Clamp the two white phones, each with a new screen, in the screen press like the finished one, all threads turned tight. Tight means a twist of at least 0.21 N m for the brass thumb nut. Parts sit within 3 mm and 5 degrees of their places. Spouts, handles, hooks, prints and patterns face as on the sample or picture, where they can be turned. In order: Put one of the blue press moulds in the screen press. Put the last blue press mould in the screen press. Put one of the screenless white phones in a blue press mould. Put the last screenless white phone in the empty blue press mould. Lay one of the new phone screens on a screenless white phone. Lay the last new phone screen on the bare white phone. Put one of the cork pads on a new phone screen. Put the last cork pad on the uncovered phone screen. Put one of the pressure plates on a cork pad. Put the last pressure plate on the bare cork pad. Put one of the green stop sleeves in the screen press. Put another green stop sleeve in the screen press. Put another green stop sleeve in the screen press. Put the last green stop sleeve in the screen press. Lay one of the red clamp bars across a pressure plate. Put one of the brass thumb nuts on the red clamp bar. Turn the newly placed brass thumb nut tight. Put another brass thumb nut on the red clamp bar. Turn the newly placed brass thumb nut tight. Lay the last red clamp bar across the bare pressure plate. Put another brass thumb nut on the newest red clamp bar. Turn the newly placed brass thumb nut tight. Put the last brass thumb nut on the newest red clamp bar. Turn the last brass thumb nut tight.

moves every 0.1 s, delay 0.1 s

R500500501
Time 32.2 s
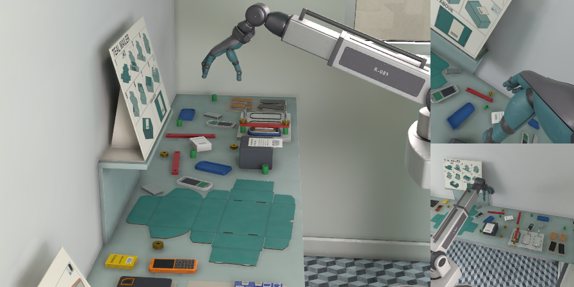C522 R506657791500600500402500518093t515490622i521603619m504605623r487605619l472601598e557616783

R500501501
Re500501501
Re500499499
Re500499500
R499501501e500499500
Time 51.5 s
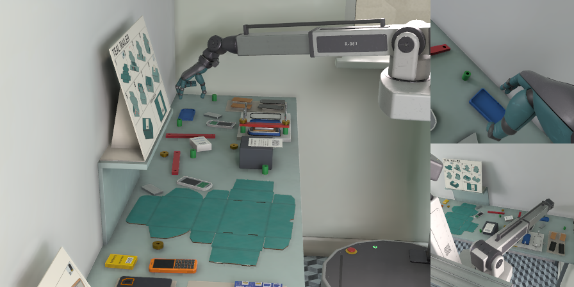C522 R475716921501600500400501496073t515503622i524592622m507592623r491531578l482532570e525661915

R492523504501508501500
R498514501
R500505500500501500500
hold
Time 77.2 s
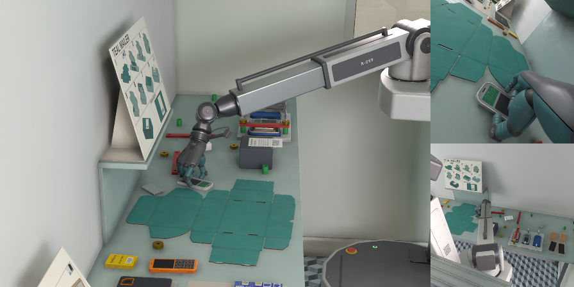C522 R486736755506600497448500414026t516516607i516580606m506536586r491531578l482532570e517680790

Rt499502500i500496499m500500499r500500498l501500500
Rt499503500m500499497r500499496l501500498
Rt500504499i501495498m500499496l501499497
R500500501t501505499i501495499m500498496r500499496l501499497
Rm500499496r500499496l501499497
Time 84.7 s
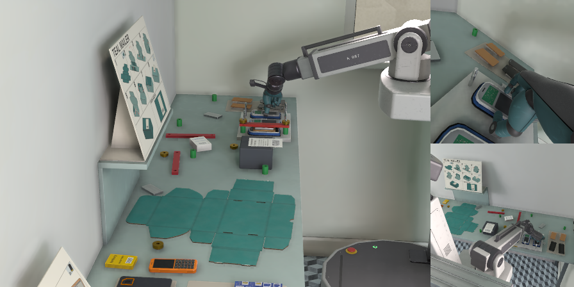C522 R551731910487599501508500600020t516519607i517577605m507533570r492529564l483531557e580673873

R499501500t500503499i501496499r500500499
Rt500499500i500501500r500500499l499500500
Rr499500500l499500500
Rt500499501i500502500r499500500l501500500
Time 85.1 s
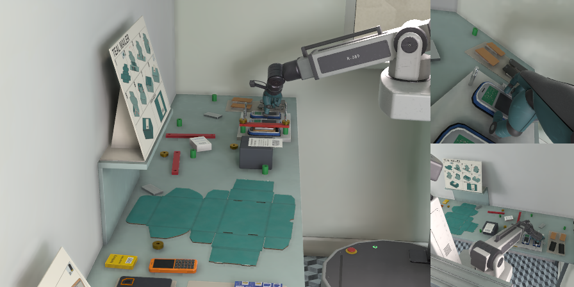C522 R551731910487599501508500600021t516519606i517577605m507533570r492528564l482531557e580674873

Rt500498501r500500501l501500500
Rt499497502i499502502r501500500
Rt499496501
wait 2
Rt500497501
hold
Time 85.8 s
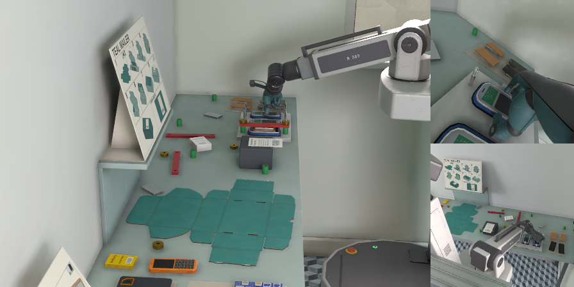C522 R551731910487599501508500600025t515516607i516580607m507533570r493528564l483531556e580673873

Rt500499501
Rt500501500i500500499
hold
R499495501
R499487501
R501478505500501499500m499504517r498503514l499502514
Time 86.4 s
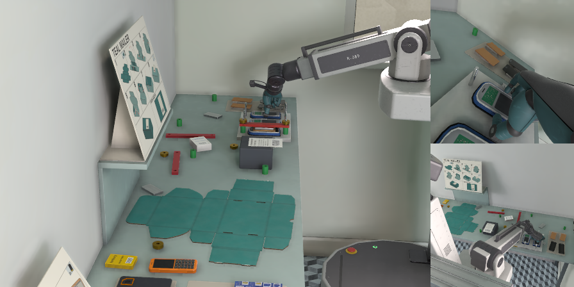C522 R551730910487599501508500600026t515515608i516580606m507533570r493528564l483531556e580673873

R503469513500503499500t500502500i500496499m499503516r498503513
R506468526500505499500t500500499i500499499m499503514r499503511
R509476539500505498500t500501500i500498500
R511488547500506498500t501501499i500502500
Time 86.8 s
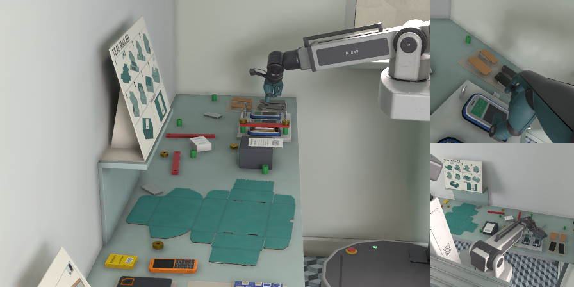C522 R552719915489599501512500599026t515516608i516578605m506536585r491531577l482532569e580664877

R512498551500506498500i500501500
R511509548500506498500
R510519541500505498500t500500499
R507523528500504498500
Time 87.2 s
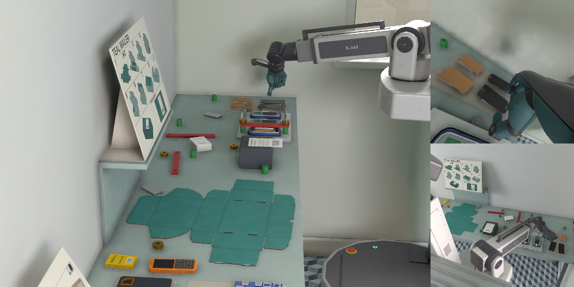C522 R558717935491600501520501598026t516517607i516579605m506536587r492532578l482532570e581662894

R503522515501503499500
R500516505
hold
hold
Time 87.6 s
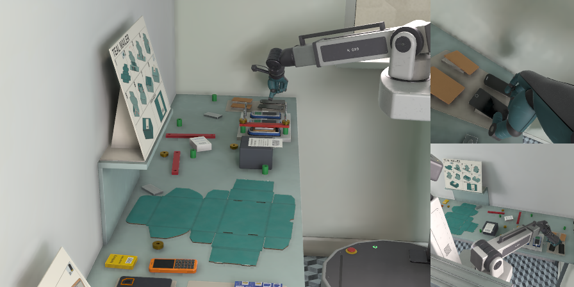C522 R560725943493600502524500597026t516517607i516579605m506536587r492532578l482532570e580669901

hold
R498507499
R496513499
R496518499
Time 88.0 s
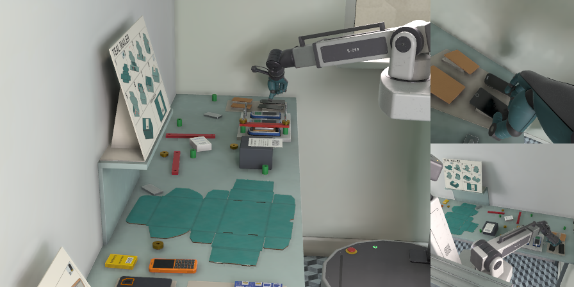C522 R560727943493600502524500597026t516517607i516579605m506536587r492532578l482532570e580670901

R497519500
R498517500
R499512500
hold
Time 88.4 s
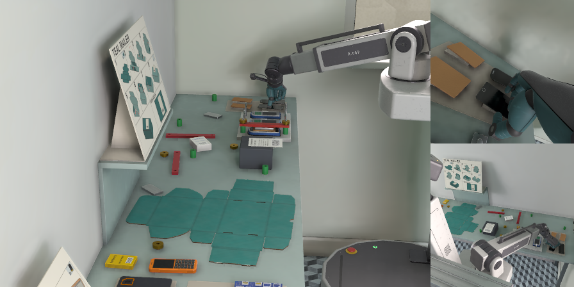C522 R558735943493600502524500597026t516517607i516579605m506536587r492532578l482532570e578677901

hold
Rt500502500i500499500
Rt500505498i500495500
hold
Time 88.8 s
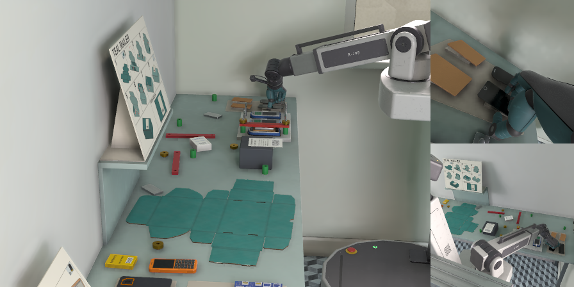C522 R558735943493600502524500597025t516518607i516579605m506536587r492532578l482532570e578678901

Rt501504498i501495500
Rt501502499i500499499
Rt500502500i500497499m500500499r500499499
Rt500504500i501494498m500499497r500499496l501499498
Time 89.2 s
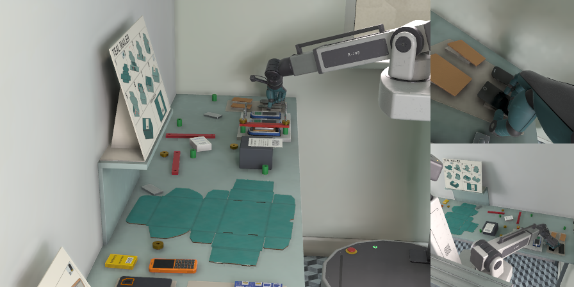C522 R559735943493600502524500597019t517522605i517576606m506536587r492532578l482532570e578678901

Rt500506499i502491497m500498496l502499496
Ri501492497m500498496r500499496
Rt500507498i501492497m501498496r500499496l502500496
R499500500m501498496r500499496l501499496
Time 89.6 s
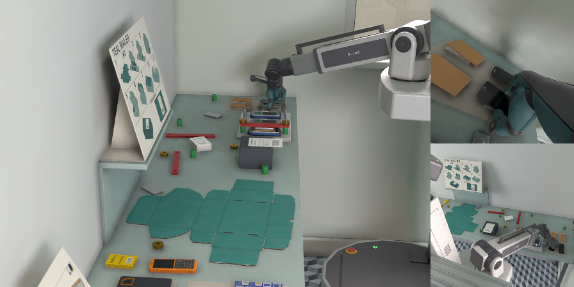C522 R559735943493600502524500597018t517522605i517575605m506534583r492531575l483531567e578678901

R499499500m501499496r500499496l501499496
Rm500499496r500499496l501499496
Rm500499496r500499496l501500496
R500499500m500499496r500499496
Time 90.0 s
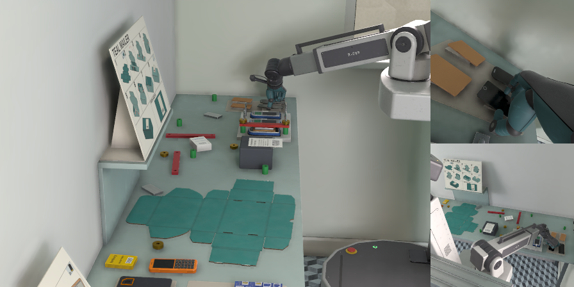C522 R558735943493600502524500597017t517522605i517575605m507533578r492529571l483530562e578677901

Rm500499496r500499496l500500498
Rm500500496r500500496l500500498
R499500501
hold
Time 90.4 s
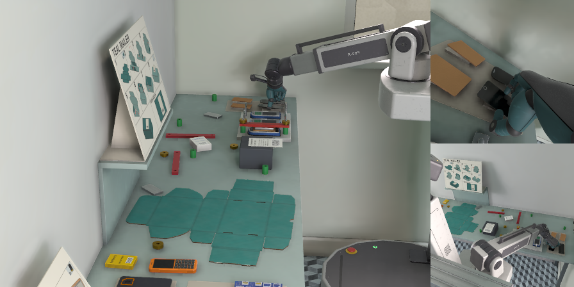C522 R559735943493600502524500597017t517522605i517575605m507532572r492529566l483530557e578677900

R499499500m500501498r500500497l500501500
R498492500500498499500
R498484501500494499500
R497476500499485500500
R497471497499475500500
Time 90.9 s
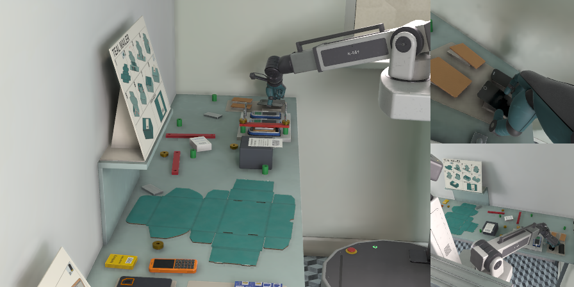C522 R558731943494600502521500598017t517522605i517575605m507533570r492529564l483531557e579674901

R496471492500469500500
R495475488500466501500
R494479485500465501500
R494484482500465500500
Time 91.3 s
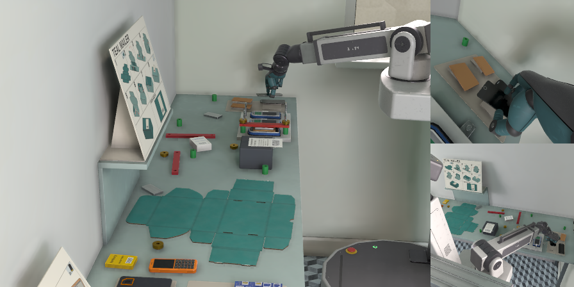C522 R557720940494600498480500598017t517522605i517575605m507533570r492529564l483531557e588664900

R494488481500466500500
R493490481499466501500
R494493480499465501500
R495495479499465501500
